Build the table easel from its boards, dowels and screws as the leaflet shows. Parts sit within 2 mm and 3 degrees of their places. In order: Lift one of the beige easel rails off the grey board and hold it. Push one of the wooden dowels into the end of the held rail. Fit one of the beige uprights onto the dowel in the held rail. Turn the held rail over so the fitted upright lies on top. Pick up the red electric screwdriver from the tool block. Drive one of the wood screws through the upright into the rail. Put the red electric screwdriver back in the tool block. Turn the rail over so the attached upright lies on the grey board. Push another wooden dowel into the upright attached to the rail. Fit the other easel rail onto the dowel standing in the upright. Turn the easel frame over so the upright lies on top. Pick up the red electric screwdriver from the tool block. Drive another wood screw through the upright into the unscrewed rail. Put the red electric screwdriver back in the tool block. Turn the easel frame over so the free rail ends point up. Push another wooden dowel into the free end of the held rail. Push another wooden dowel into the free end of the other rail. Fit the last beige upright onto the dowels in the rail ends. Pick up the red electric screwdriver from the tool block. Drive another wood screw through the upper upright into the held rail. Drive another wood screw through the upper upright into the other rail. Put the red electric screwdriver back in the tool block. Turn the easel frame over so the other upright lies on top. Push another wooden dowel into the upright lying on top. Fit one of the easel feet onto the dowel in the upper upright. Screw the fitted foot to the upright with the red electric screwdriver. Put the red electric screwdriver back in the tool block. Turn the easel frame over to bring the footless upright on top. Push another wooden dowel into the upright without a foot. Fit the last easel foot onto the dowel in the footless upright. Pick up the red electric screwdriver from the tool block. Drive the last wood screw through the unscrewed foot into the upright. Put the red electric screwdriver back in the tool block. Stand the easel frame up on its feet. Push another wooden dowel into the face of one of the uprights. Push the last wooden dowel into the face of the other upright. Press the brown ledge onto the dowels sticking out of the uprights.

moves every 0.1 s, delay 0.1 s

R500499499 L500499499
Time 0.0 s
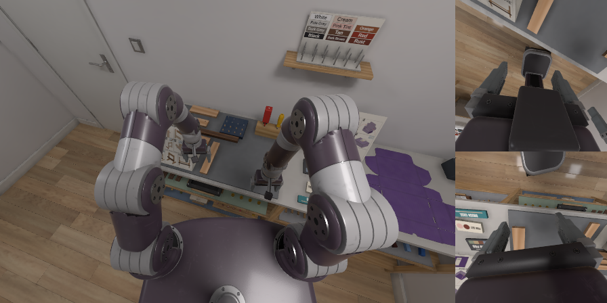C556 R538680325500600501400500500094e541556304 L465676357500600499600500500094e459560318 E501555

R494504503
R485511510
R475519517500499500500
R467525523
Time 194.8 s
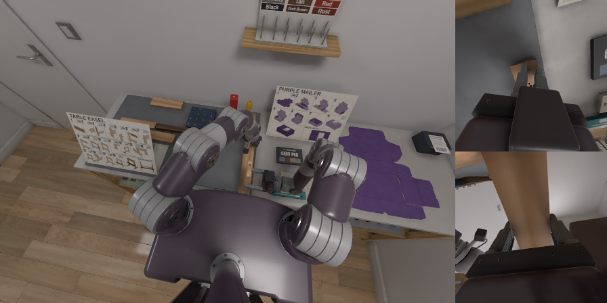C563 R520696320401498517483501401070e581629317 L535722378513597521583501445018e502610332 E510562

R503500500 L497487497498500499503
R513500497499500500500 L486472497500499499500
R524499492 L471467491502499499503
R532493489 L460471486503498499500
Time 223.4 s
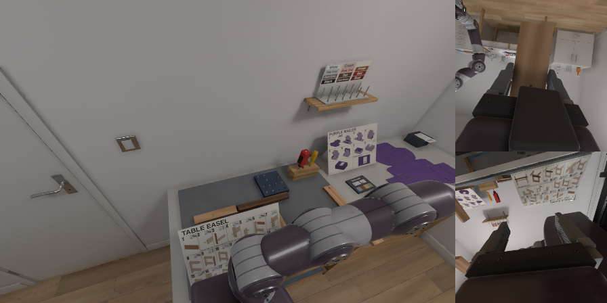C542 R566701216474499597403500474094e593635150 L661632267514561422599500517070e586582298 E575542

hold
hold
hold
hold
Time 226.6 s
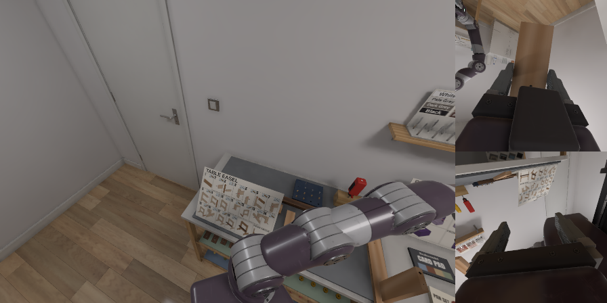C542 R565703216474500597403500474094e592637150 L660634267514561422598500517070e585583299 E575542

B517491525
B509495513
B504497506
B503495509
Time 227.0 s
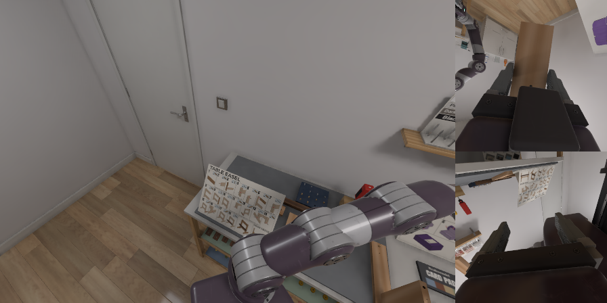C542 R565703216474500597403500474094e592637150 L660633267514561422599500517070e585582298 E575542

B506489519
B511482531
B516476542
L503501498 B520471551
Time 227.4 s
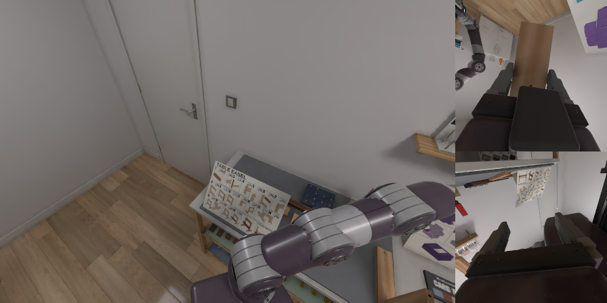C542 R566703216474500597403500474094e594636149 L661633267514561422599499517070e588584298 E575542

B522466559
B525463565
B527460571
B529459575
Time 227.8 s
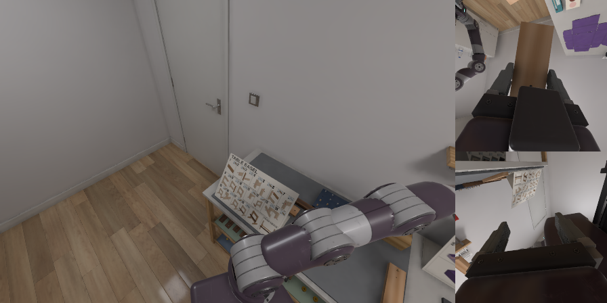C542 R566703216474500597403500474094e594637150 L661633267514561422598499517070e587584299 E575542

B530457578
B530457577
B529458575
B528460573
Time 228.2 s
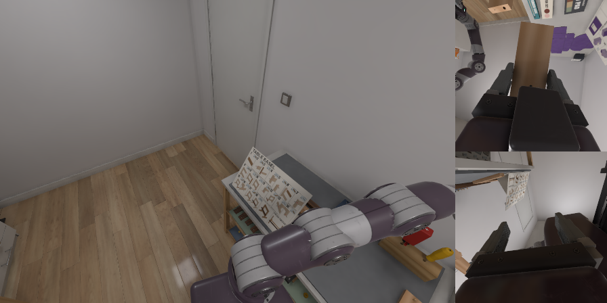C542 R566703217474500597403500474094e593637151 L661634267514561422599500517070e586584299 E575542

B526463568
B523466561
B520470553
B516475544
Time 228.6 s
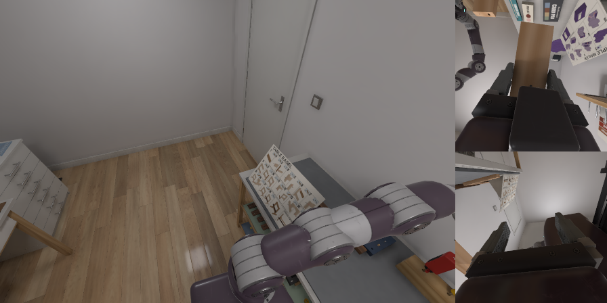C542 R565703217474500597403500474094e592637150 L661634268514561422598500517070e586583299 E575542

B513480536
B509486524
B505492513
B504496504
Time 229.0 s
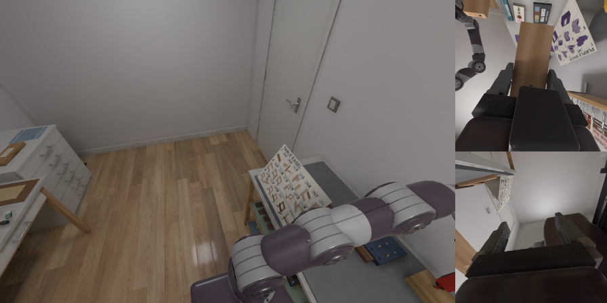C542 R565703217474500597403500474094e592637150 L660634268514561422598500517070e585583299 E575542

B511492500
B524482500
B535474500
B540471500
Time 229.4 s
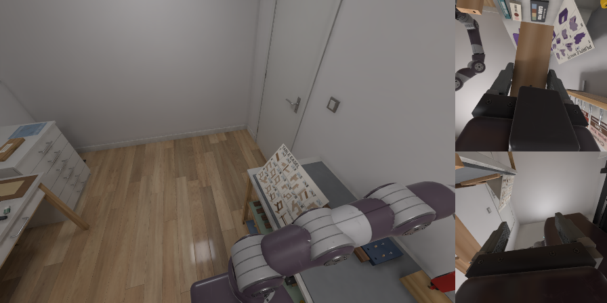C543 R567702216474500597403500474094e596636149 L662632267514561422598499517070e590583297 E575542

B538472500
B531477500
B520485500
hold
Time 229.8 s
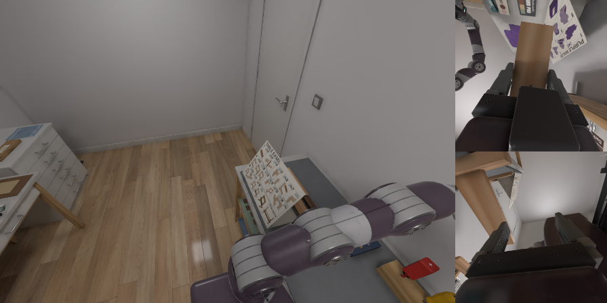C542 R563703217474499597403499474094e589637151 L659634268513561422599500517070e583583300 E575542

hold
hold
hold
hold
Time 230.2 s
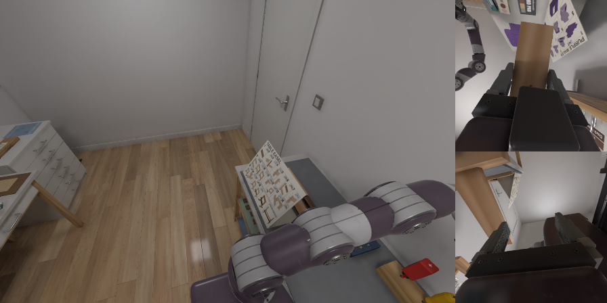C542 R566702216474500597403500474094e594636149 L661633267514561422599499517070e588583298 E575542

hold
hold
hold
hold
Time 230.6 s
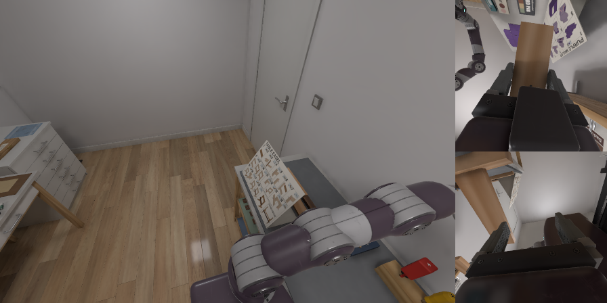C542 R565703216474500597403500474094e592637150 L661633267514561422599500517070e586583298 E575542

hold
E497501
E482503
E455507
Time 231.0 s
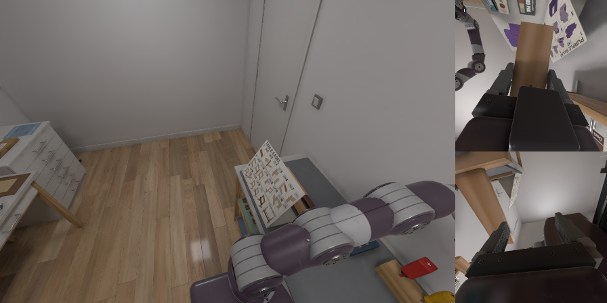C543 R566703218472500596404500472094e594636152 L660633271515561422598500519070e585583300 E574542

E422512
E392516
E369519
E353521
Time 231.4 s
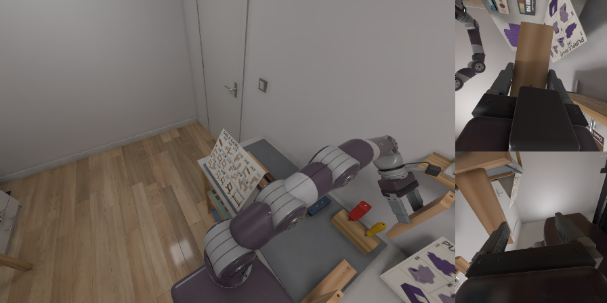C546 R564701246436500577423500436094e617635197 L629632332545561435582500557070e549582329 E550545

E349522
E354522
E371519
E395515
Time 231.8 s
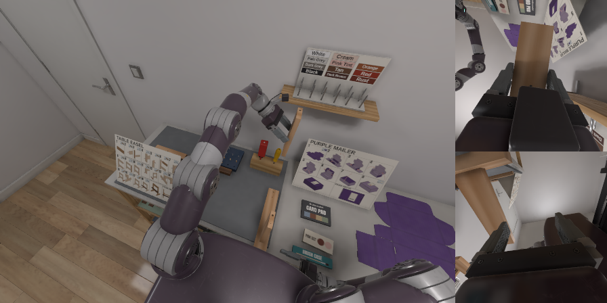C552 R541699282403500523477500403094e613633275 L542630390575561475532500595070e479580339 E513551

E427511
hold
hold
hold
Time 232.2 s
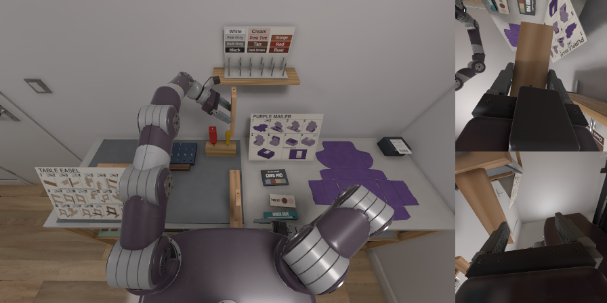C554 R527699291400500498502500400094e598632302 L501629396579561494507500600070e453579331 E499553

hold
hold
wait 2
R497499509 L501510495
R495499521 L503522491
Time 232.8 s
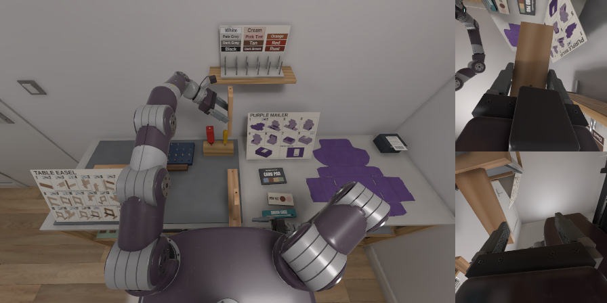C554 R526698293400500498502500400094e597632304 L500631396579561495507500600070e452579331 E499553

R493500531 L504532489
R491500538 L505539487
R491500540 L505541486500501500500
R492499539 L505542486
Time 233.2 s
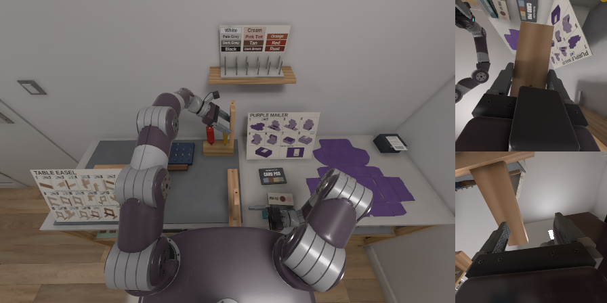C554 R523699309400500497503500400094e586631316 L503648390579561495507500600070e454582331 E499553

R493499532 L506541486
R494499524 L506541485
R497499515 L506542485
R499500506 L506541486
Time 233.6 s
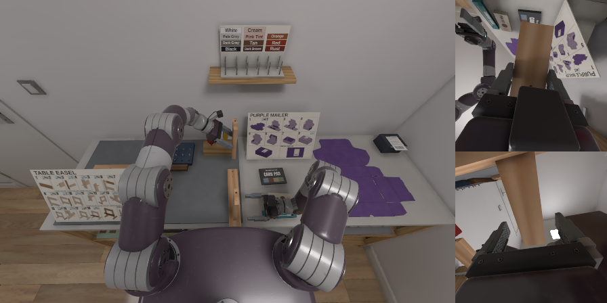C554 R521698320400500497503500400094e580630322 L506668385579561495507500600070e456589333 E499553

R499500502 L506542487
L506540487
L504533489499501499500
L503525491
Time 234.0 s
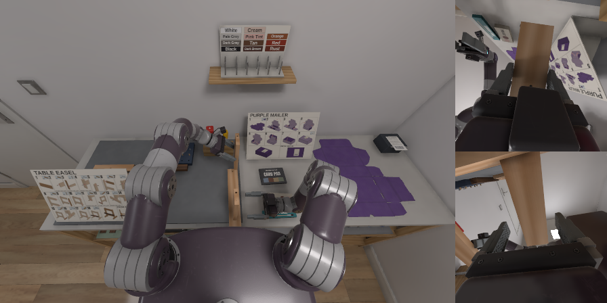C554 R521699321400500498502500400094e579630322 L509686380579561493508500600070e458601334 E499553

R499499499500500499500 L502513495
L500506496
hold
hold
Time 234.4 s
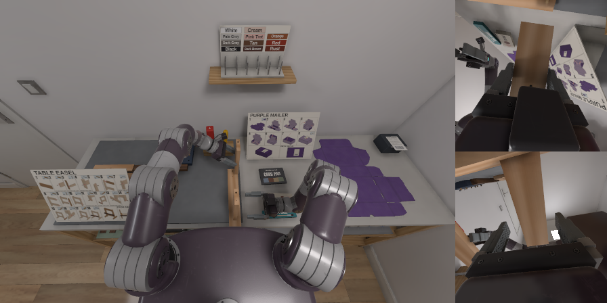C554 R521699321400500498502500400094e579630322 L510690378579561493508500600070e458604335 E499553

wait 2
L500498499
hold
L500498499
hold
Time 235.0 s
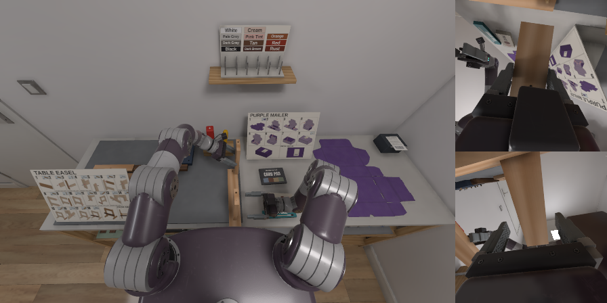C554 R521699321400500498502500400094e579630322 L510690378579561493508501600070e458604335 E499553

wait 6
R493499498
R485499498501499500500
R481499499
R479499498
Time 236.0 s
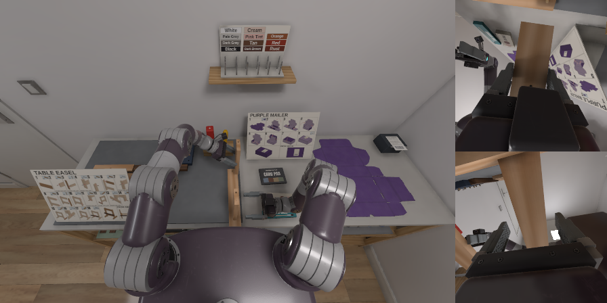C554 R516699321400500497503501400094e574630324 L510690378579561493508501600070e458604335 E499553

R480499498
R482500498
R486500498
R490499498
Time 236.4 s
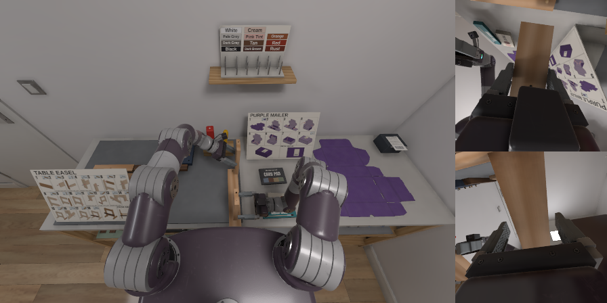C554 R508699320400500496504501400094e568630326 L510690378579561493508501600070e459604335 E499553

R494499499
R497499499
hold
hold
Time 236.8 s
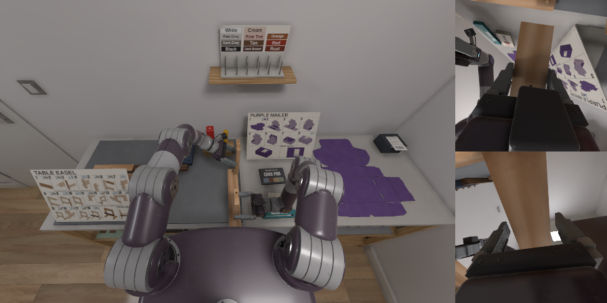C554 R506699320400500497503501400094e566630327 L510690378579561493508501600070e459604335 E499553

R500499499500500501460
R499499499500500501460
R499500499500500500460
R499500499500500500490
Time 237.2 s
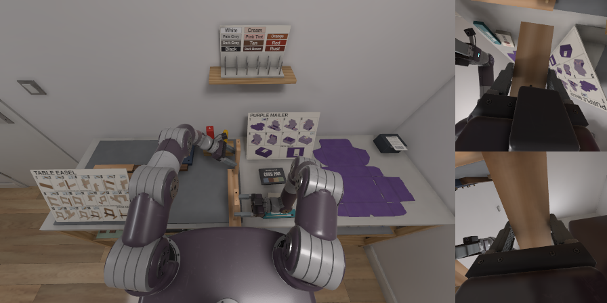C554 R506698320400499497503501400070e566631327 L510690378579561493508501600070e458604335 E499553

R499500499500500500490
R499500499500500500490
hold
hold
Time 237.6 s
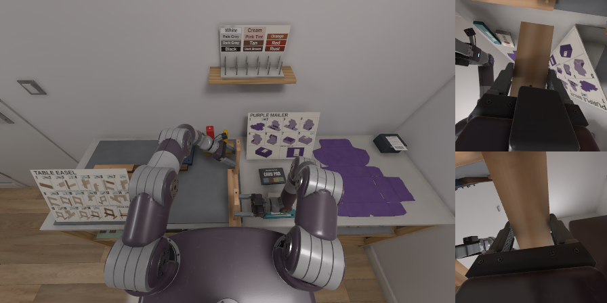C554 R506698320400499497503501400070e566631327 L510690378579561493508501600070e459604335 E499553

hold
hold
hold
hold
